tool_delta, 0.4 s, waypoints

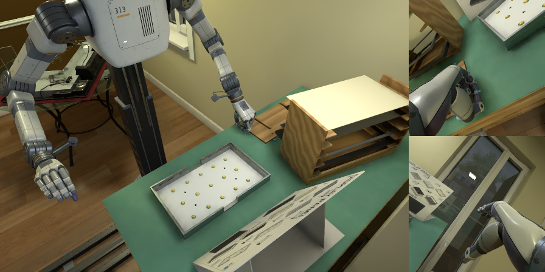R -399 591 418, 56 57 -60, 39 -82 -42, 96, tips 15 -12 123, 21 106 124, 4 106 125, -13 107 122, -28 104 102. L 135 766 868, 0 100 0, -61 1 79, 1, tips 18 -34 106, 19 -57 108, 6 -43 70, -10 -40 61, -21 -39 56. Base. Camera 763, -3 68 74, 100 5 0

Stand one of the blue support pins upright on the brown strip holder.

R500500500t500500500r500500500l500500500 L500500497500500500499t500496499i500504498m500499496r500500497l500499498 B500500500
